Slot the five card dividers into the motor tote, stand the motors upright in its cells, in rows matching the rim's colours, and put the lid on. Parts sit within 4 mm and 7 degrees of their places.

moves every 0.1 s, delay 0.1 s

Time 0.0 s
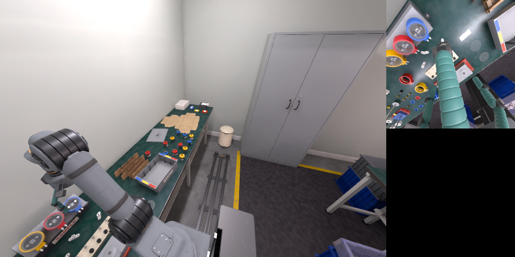C534 R363657337499600500532500595128e411559314 E428534

hold
E508502
E529508
E560517
E593527
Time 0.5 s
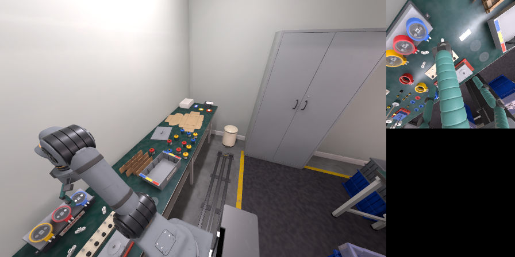C536 R374656350499600500542500591128e421558322 E434535

E622535
E641541
E650543
E648543
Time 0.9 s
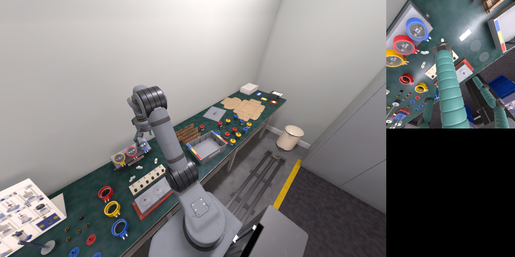C545 R458653398500600501584500555128e483555350 E466545

E636539
E612532
E580523
E546513
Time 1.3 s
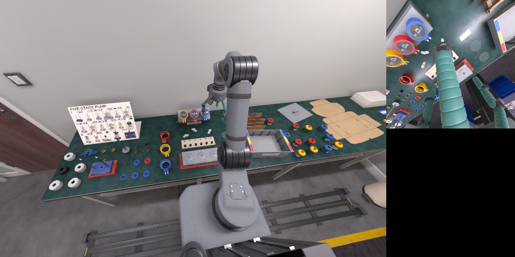C554 R548650397500600501600500506128e545552343 E496553

hold
hold
hold
hold
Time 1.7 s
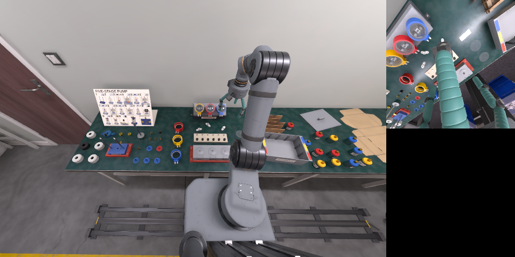C555 R560650393500600501600500499128e553551339 E500554

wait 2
B500499500
B500495500
B500489500
B500481501
B499473501
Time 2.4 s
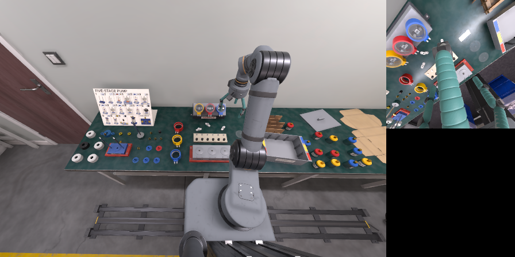C555 R560649393500600501600500499128e554551339 E500554

B499466501
B500460500
B500455501
B499449501
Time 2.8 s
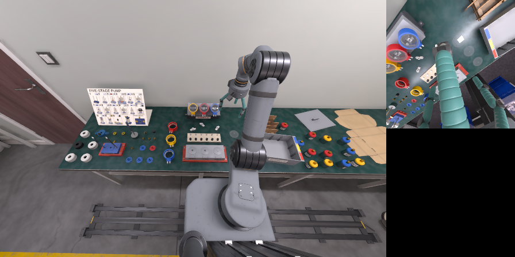C555 R560649393500600501600500499128e556551340 E500554

B499444501
B499440501
B499436502
B499433502
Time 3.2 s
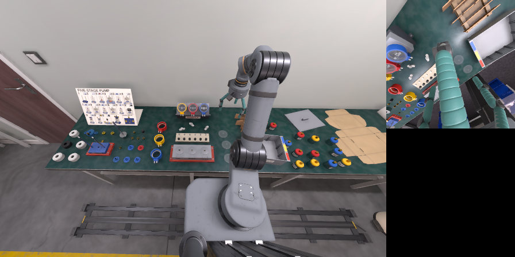C555 R560649393500600501600500499128e557551340 E500554

B498431502
B498428501
B499427501
B499428502
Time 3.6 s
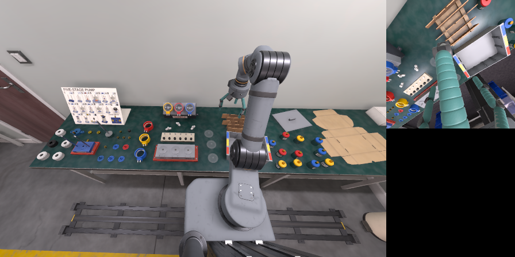C555 R560649393500600501600500499128e557551340 E500554

B498429502
B498430502
B498432501
B498435501
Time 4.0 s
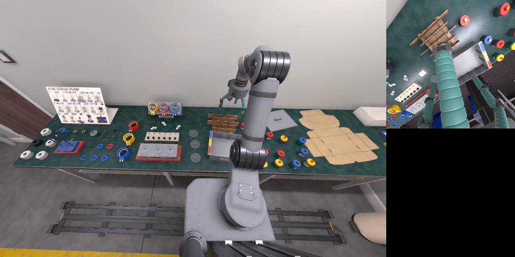C555 R560649393500600501600500499128e557551340 E500554

B498439501
B498443502
B499447502
B499452501
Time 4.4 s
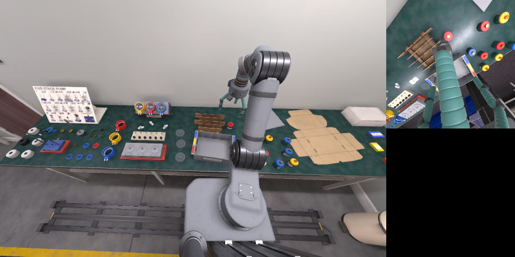C555 R560650393500600501600500499128e553551339 E500554

B498459501
B498466501
B499472501
B500479500
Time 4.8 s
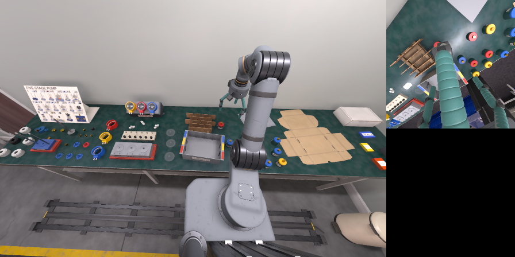C555 R560649393500600501600500499128e554551340 E500554

B500486500
B499493500
hold
hold
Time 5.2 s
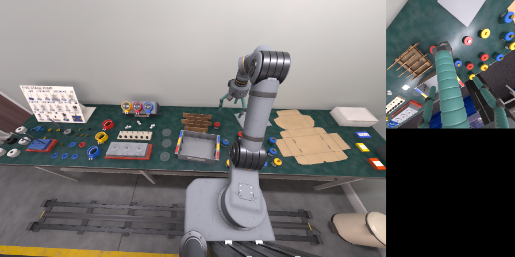C555 R560650393500600501600500499128e553551339 E500554

hold
hold
hold
hold
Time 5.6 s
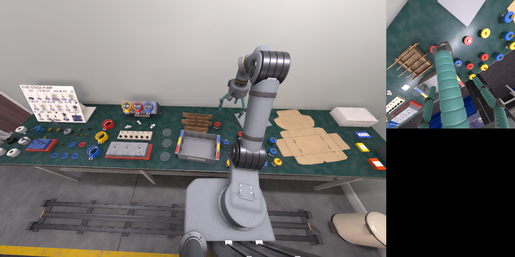C555 R560650393500600501600500499128e553551339 E500554

hold
hold
R500501500
R500505500e500505500
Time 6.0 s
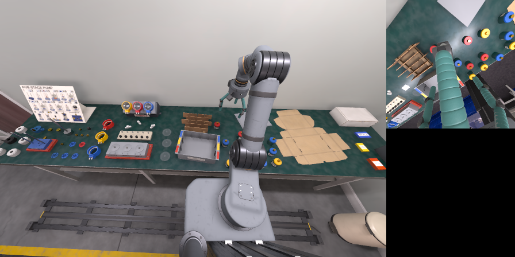C555 R560650393500600501600500499128e553551339 E500554

R500512500e500512500
R500519500e500519500
R500525500e500522501
R500526500e500523502
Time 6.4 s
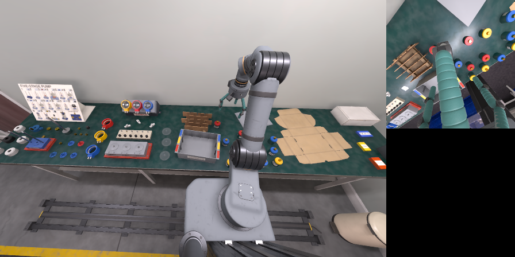C555 R560650393500600501600500499128e553553340 E500554

R500524500e500522501
R500521500e500521500
R500520500e500520500
R500519500e500520500
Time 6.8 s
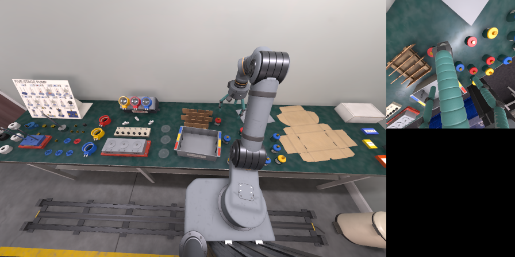C555 R560651393500600501600500499128e553553340 E500554

R500520500e500520499
R500520500e500520500
R500520500e500520500
R500516500e500519498
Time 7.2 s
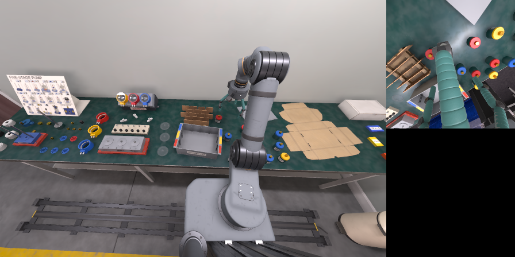C555 R560651393500600501600500499128e553552340 E500554

R500508500e500514497
hold
hold
hold
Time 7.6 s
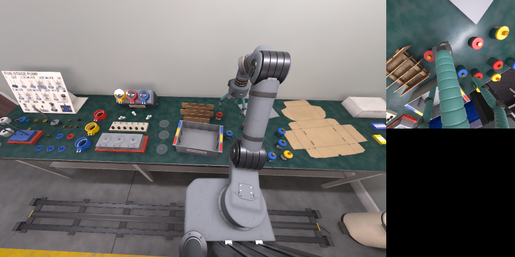C555 R560649393500600501600500499128e553551339 E500554

hold
R499501500500500500460
R494501502500499500460
R487501505500497500460
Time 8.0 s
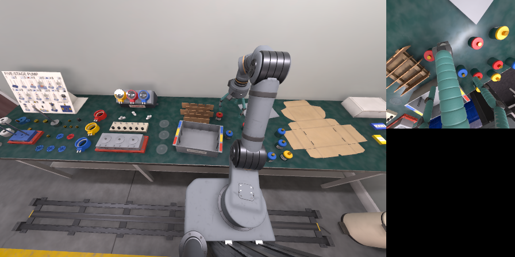C555 R560649393500600501600500499126e553551340 E500554

R475502510500493500460
R463504515500490500460
R455505518500489500460
R453505519500488500460
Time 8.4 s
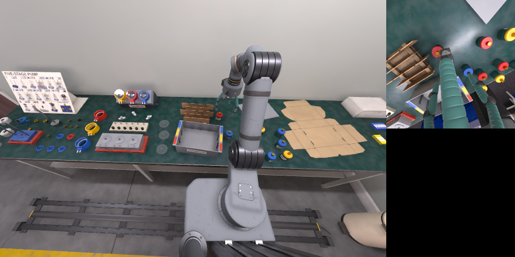C555 R547650398500600501600500510094e545555345 E500554

R452504519500488500460
R452504519500488500460
R454505519500487500460
R458506517500486500467
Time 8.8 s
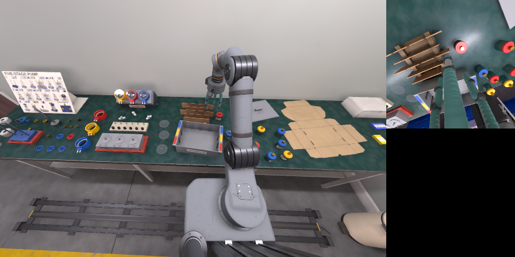C555 R527652406500600500596500528058e533562352 E500554

R465508514501490500500
R473510511501494501500
R483512507
R492512504
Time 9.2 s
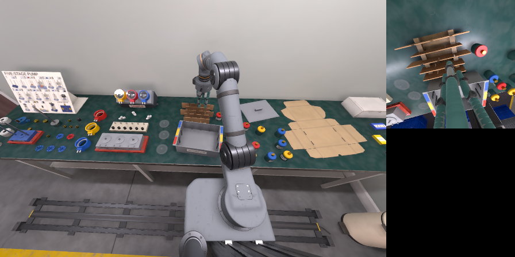C555 R514655412500600500592500540029e526568356 E500554

R498507502
hold
hold
hold
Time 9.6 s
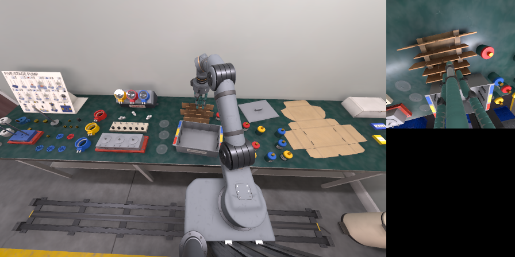C555 R511658413500600500592500540029e525570358 E500554

hold
R500508501
R500516501500501500492
R499526502
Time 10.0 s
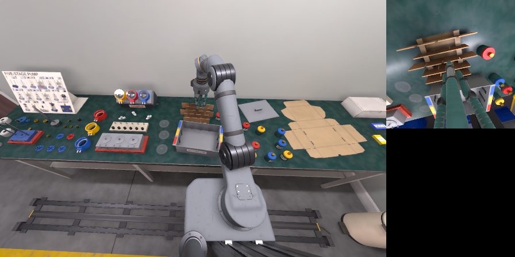C555 R511662413500600500592500540029e524571359 E500554

R499533503500501500500
R499534503
R499529503500500500478
R500519502
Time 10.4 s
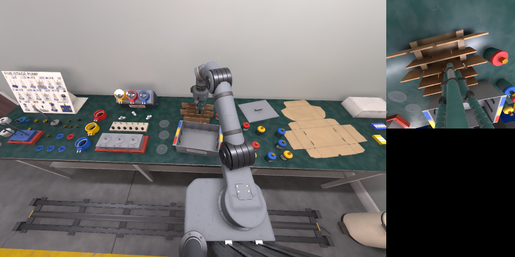C555 R511675414500600499592500539018e523578363 E500554

R500510500501500500500
R501504500
hold
hold
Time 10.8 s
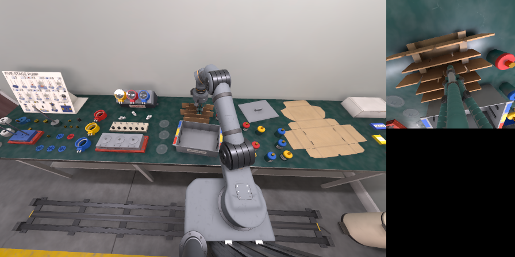C555 R511678415500600501592500539007e523579363 E500554

R500498499
R500491499
R500480500
R500471500
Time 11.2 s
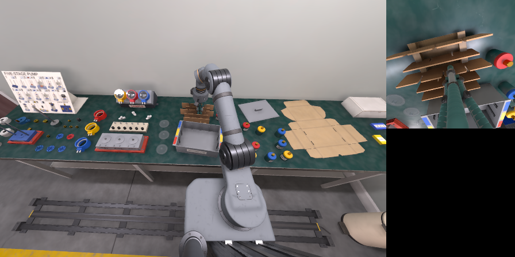C555 R511673414500600500592500539007e524576362 E500554

R501462496
R501456491
R502459479499501500500
R503467467
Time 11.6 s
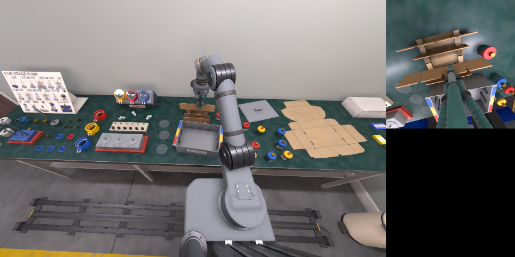C555 R511656410500600501592500538007e525566355 E500554

R503481457499501499500
R503493451499502499500
R504499449499502500500
R505501448499502500500
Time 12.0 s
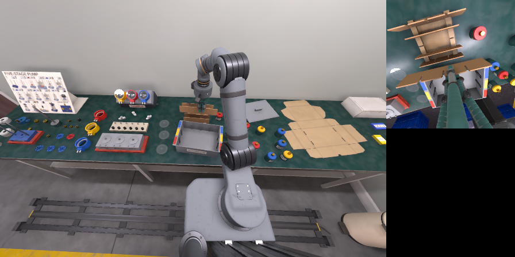C555 R513651390500600501593500536007e528551339 E500554

R504502449
R504503451498502500500
R503506459
R502509468499501500500
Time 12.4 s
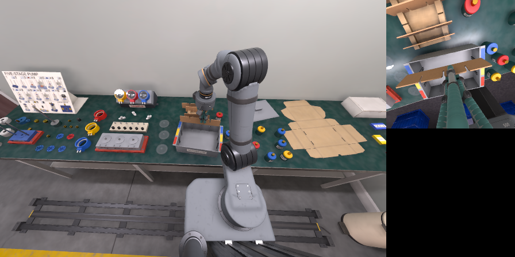C555 R514653370500600501594500534007e531544326 E500554

R501511480
R501511491
R500508497
R500503500
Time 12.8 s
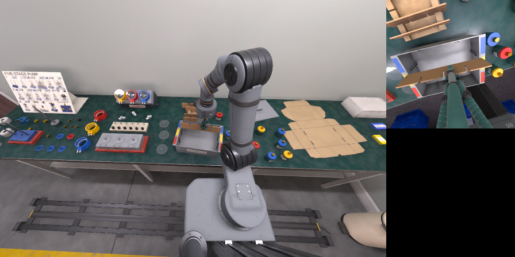C555 R515657364500600500594500534007e530544324 E500554

hold
hold
hold
R499504502
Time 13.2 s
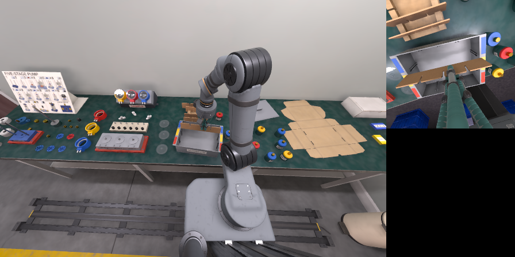C555 R515657364500600500594500534007e530544324 E500554

R499509503500500499500
R499512503
R499514502
R500518500
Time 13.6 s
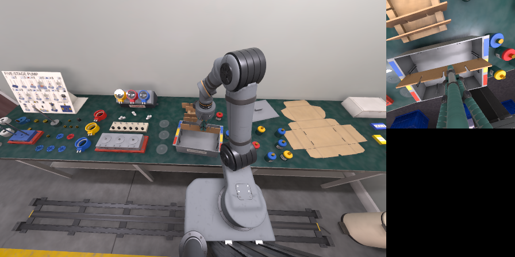C555 R514662365501600500594499534007e528546328 E500554

R500522499
R500525499
R500526500
R500522500
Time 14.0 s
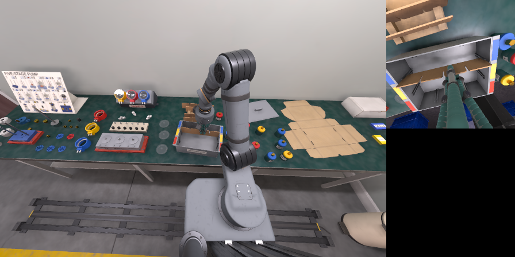C555 R514673365501600500594499534007e525550336 E500554

R500517500
R500513500
R500509500
R500504500
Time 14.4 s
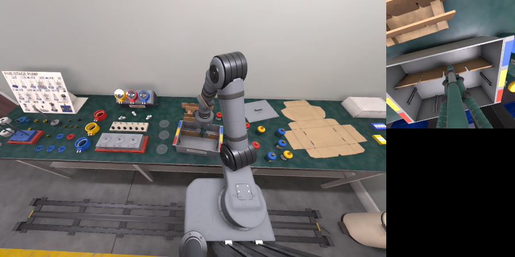C555 R514679365500600500594499534007e523553340 E500554

hold
hold
R500501500500500500513
hold
hold
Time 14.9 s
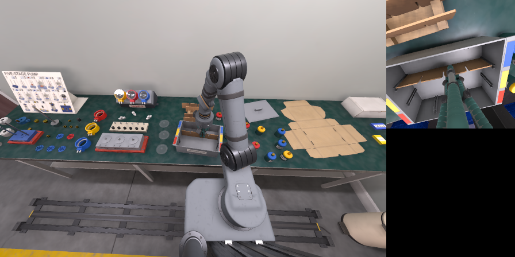C555 R514679365500600501594500534010e524553340 E500554

hold
hold
hold
hold
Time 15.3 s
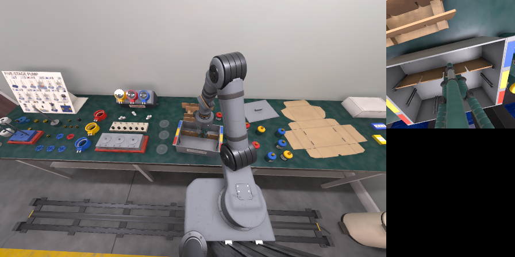C555 R514679365500600501594500534020e524553340 E500554

hold
R500494500
R500486500
R500474500
